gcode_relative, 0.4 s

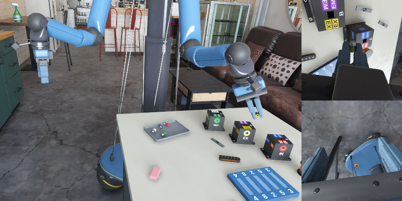R 537 -230 148, 5 1 -100, -53 -85 -4, 94. L 364 622 137, -13 45 -88, -21 86 47, 11. Base. Camera 1153 594 463, -83 -40 -40, -46 89 6

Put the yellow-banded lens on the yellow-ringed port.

T2 G91 G1 X-3.0 Y13.7 Z-0.9 A2.0 B-0.6 C8.9 S7.2
